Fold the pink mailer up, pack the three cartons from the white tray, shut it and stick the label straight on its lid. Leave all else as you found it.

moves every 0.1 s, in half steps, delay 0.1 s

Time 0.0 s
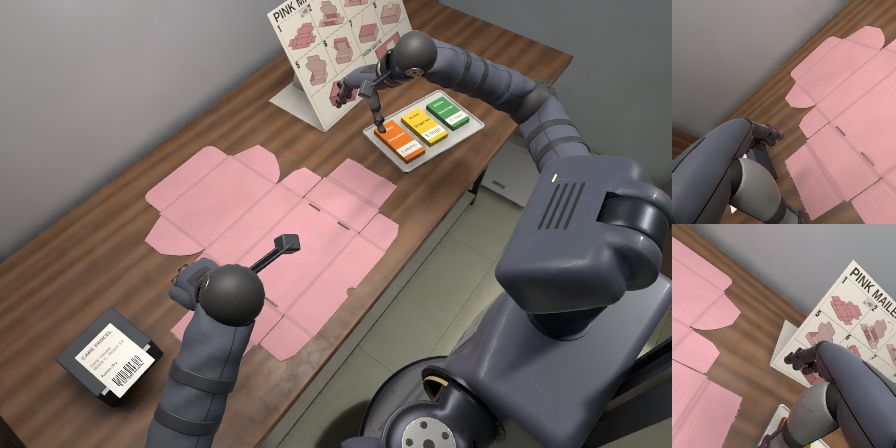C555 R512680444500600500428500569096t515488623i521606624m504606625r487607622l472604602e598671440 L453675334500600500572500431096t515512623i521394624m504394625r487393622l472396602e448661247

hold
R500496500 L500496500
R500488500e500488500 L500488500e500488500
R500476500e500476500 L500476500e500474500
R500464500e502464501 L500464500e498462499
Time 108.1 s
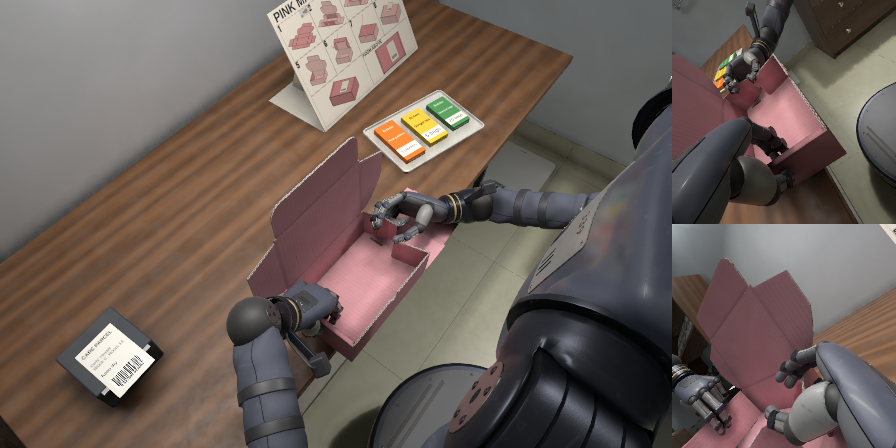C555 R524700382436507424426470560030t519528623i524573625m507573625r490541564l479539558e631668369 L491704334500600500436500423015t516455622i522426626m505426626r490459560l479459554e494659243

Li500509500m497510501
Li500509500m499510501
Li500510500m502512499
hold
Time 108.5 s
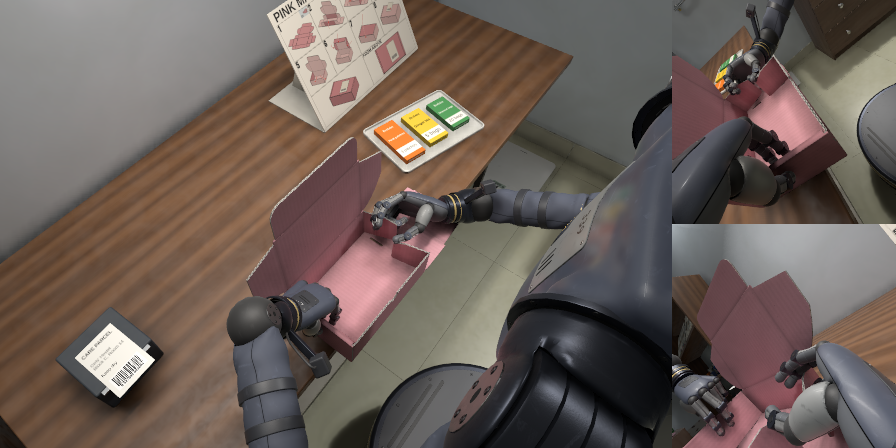C555 R524700382436506424426470560030t519528623i524573625m507573625r490541564l479539558e631668369 L491703334501600500436501423014t515457623i522428628m499428631r490459560l479459554e494659243

hold
hold
hold
L498502499503498499500
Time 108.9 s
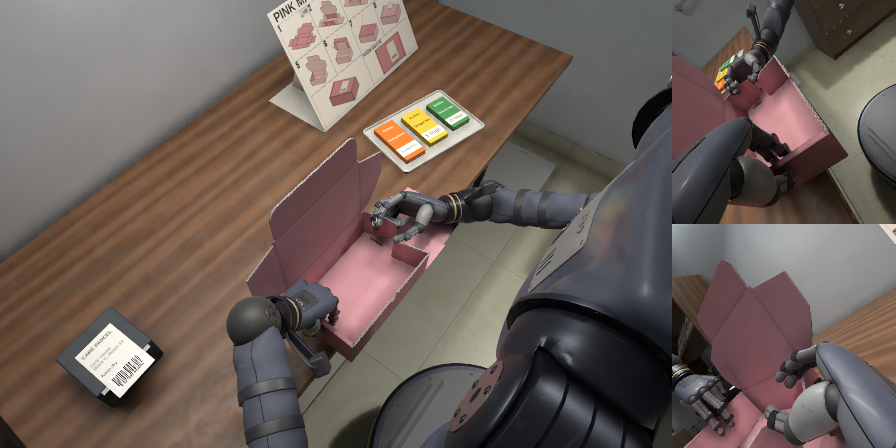C555 R524700382436506424426470560030t519528623i524573625m507573625r490541564l479539558e631668369 L491703335501600501436501423014t515458623i523429629m500428631r490459560l479459554e494659243

L498502499506498496500
L498502499507500495500
L497500501508500493500
L497500501508500493500
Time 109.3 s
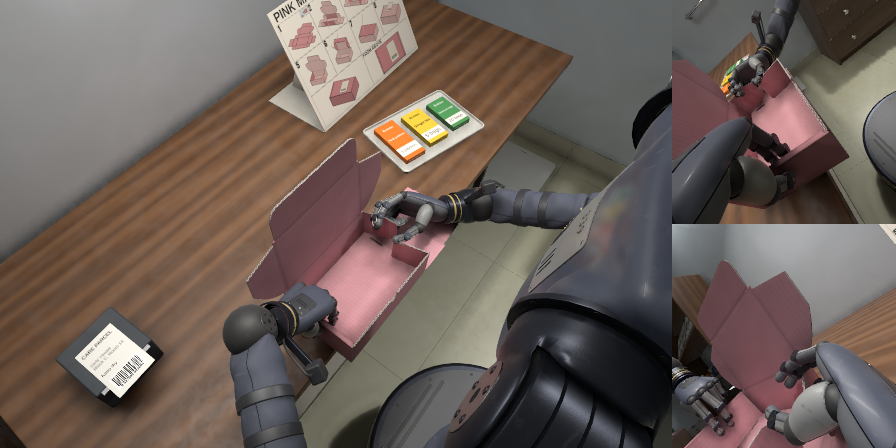C555 R524700382436506424426470560030t519528623i524573625m507573625r490541564l479539558e631668369 L491704334504600506437507423014t515457623i523429629m500429631r490459560l479459554e495659241

L498500499508500493500
L498502499508500493500
L498502499507500495500
L499500502506500496500
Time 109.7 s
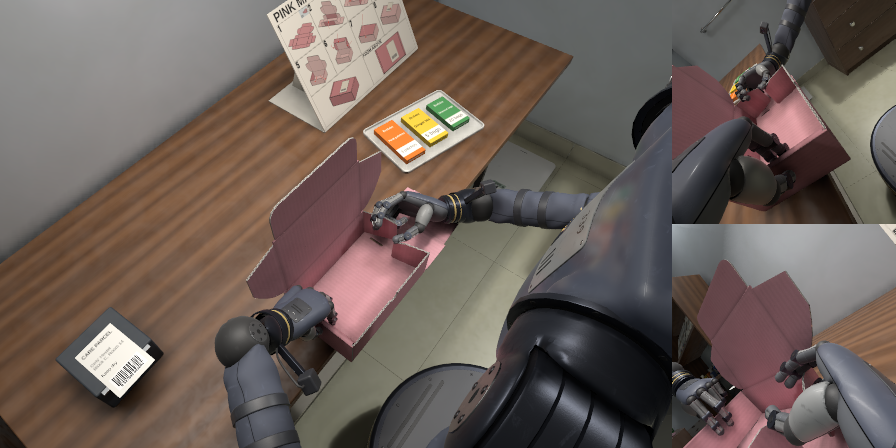C555 R524700382436506424426470560030t519528623i524573625m507573625r490541564l479539558e631668369 L491704334509599511437515424013t515457623i523429629m500428631r490459560l479459554e496659239

hold
hold
Lt500498499i500523495m505518493r500501506l500502505
L501502503501500498500t502483492i497532490m505528487r500501504l500501503
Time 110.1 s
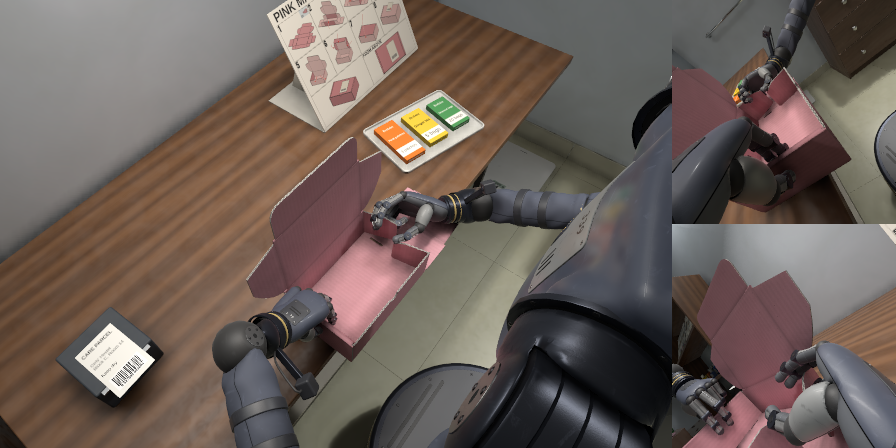C555 R524700382436506424426470560030t519528623i524573625m507573625r490541564l479539558e631668369 L491704334511598514437518424013t515456623i523429629m501429632r490459560l479459554e497659239

L500502500502500496500t505467480i494539486m503534482r499500500l501500500
L497502496504500497500t506456471i492534485m500529484
L497502496504500497500i493533486r500500497
L497502496504500497500t506457473r500500497l500500498
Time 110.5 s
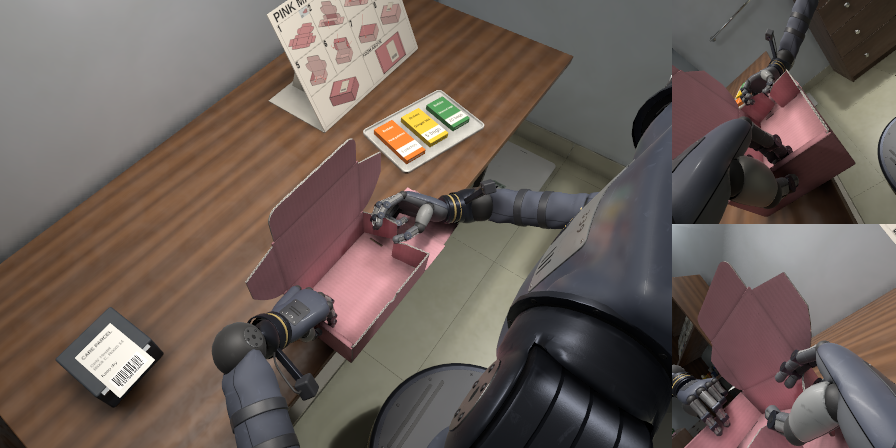C555 R524700382436506424426470560030t519528623i524573625m507573625r490541564l479539558e631668369 L491704335513598516438521424010t517462624i526437628m506437628r490459562l479460556e497659239

L497502496502500496500m500527486l500500498
L497502496502500496500
L496502498504500497500t507457473r500499497l500499498
hold
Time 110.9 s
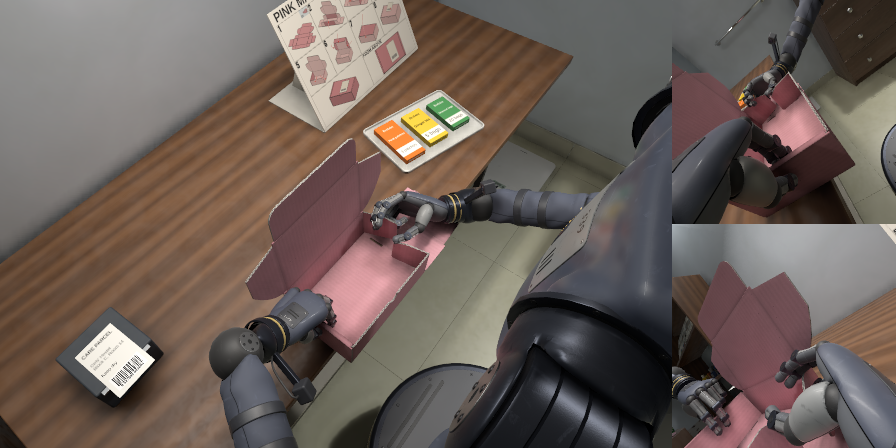C555 R524700382436506424426470560030t518528623i524573625m507573625r490541564l479539558e631668369 L491704335516597519439525425009t516461624i525436628m504436628r490459559l479460553e498659238

L496502498501500498500
Lt507457472m500527486r500499499l500499499
hold
hold
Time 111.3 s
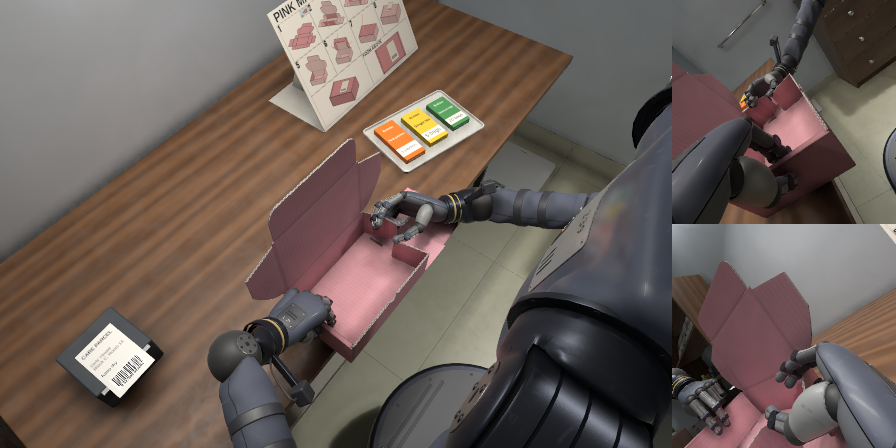C555 R524700382436506424426470560030t518528623i524573625m507573625r490541564l479539558e631668369 L491704335516597520439526425009t517460624i525436628m506436629r490458557l478458552e498659238

L508502506497498507500t505466481i495526491m498521490
L518502513492498516500t501488496i498509498m498508498
L520506514486500524500t499500500i499499500m499499500
L514512511482500529500t499500500i498497500m500497500e501506516
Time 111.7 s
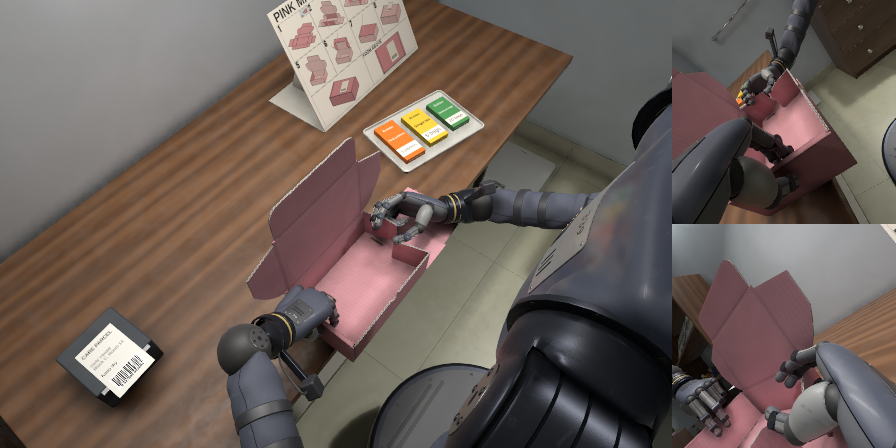C555 R524700382436507424426470560031t518527623i524573625m507573625r490541564l479539558e631668369 L492703336509598517438518424011t517464625i527437628m506437629r490458556l478458551e498659238

L511516510479500530500t499500499i499495500m500495500
L509514509481500531500t500500499i499495500m500495500
L506512505480500532500t499508499i497490498m500492498r500501502l500501501
L505514504482500533500t499509499i498494497m500494497r500502506l501503503
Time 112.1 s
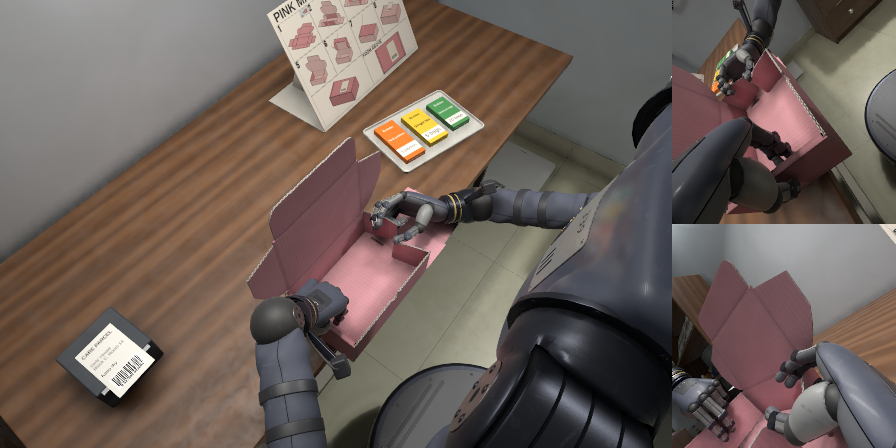C555 R524700382436506424426470560031t518527623i524573625m507574625r490541564l479539558e631668369 L493706337486599502437493423023t516469625i525431628m506431629r490458557l478458551e498660242

L505518504483502530500t499509499i498497496m500497496r500500505l501503505
L504518502485502526500t499503500i499502496r500501503l501501505
L500512500t500499500i499504497m500502499r500500502l500500504
L498506499497500505500i500505499m500503501r500500502
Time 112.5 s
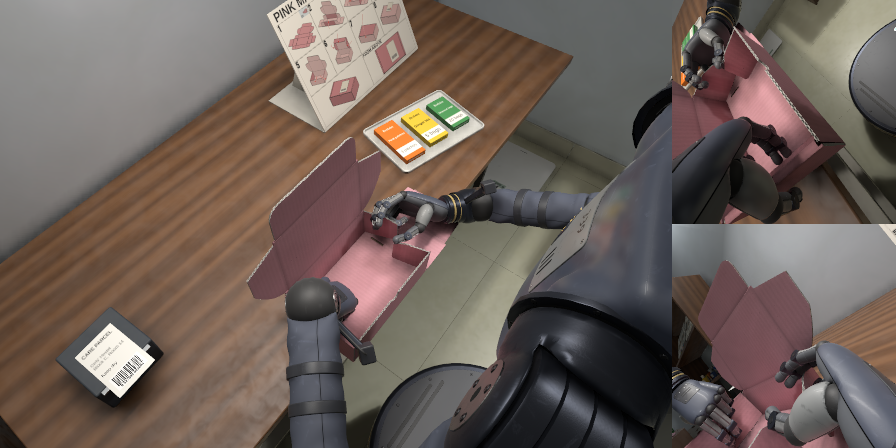C555 R524700382436506424426470560031t518527623i524573625m507574625r490541564l479539558e631668369 L493709337467594491440472425035t515477624i523427624m506427624r490459562l479461557e498662247

L498502499i500505500m500504501r500500502l500500502
Li501505501m500504501r500500502
Lr500500502
Li500504501m500503500r500500502
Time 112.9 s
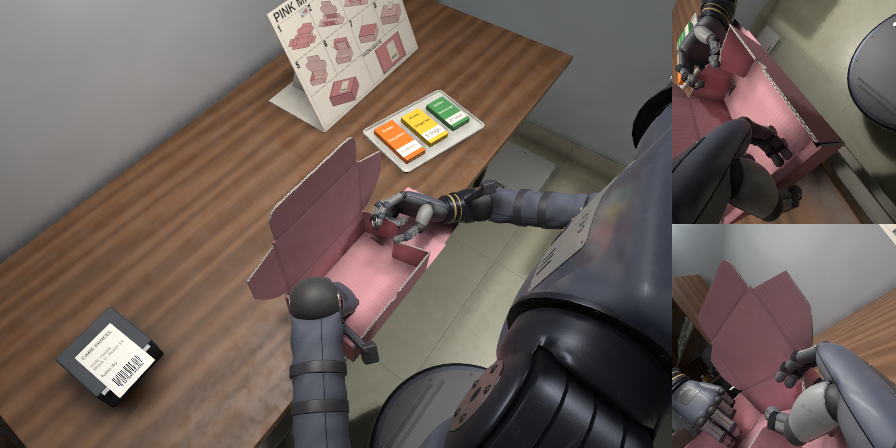C555 R524700382436506424426470560031t518527623i524573625m507574625r490541564l479539558e631668369 L493709337466594491440471426030t515475624i523430624m507430626r490459564l478461559e498663247

hold
Lt500498500i500499500m500503499
Lt500497500i500497500m500501499
Lt500497500
Lt500497500
Lt500497501i500499501m500501500
hold
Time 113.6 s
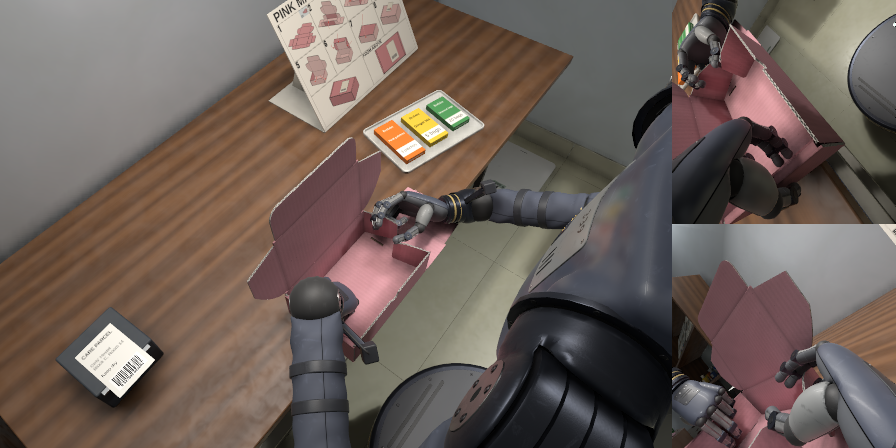C555 R524700382436506424426470560031t518527623i524573625m507574625r490541564l479539558e631668369 L493709337466594491440471426028t515472624i524428625m507430626r490459566l479461559e498663247

Lt500496500i500499500
Lt500494498i500504499m500504499
L498502499t500492497i500505499m500506498r500500498l500500499
Lt500491497i500506499m499508498r500500497l500500498
L498500499t501490497
Lt501489497i499506499m499509497r500500498l501499498
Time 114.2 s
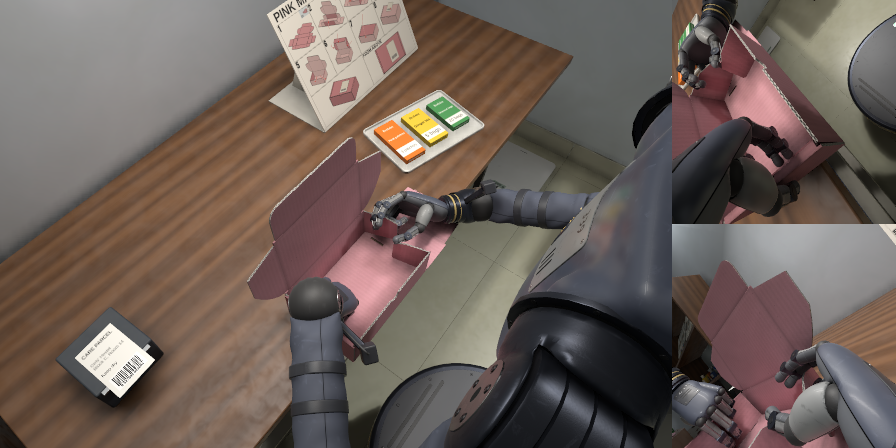C555 R524700382436506424426470560031t518527623i524573625m507574625r490541564l479539558e631668369 L493709337466594491440471426025t515469624i524429625m507430626r490459564l478461558e498663247

Lt501488497m500509497
Lt501487496i499506499m500510497r500500499
L498498499t501486496i499507499r500500499l500500499
Lt501485495m500511496
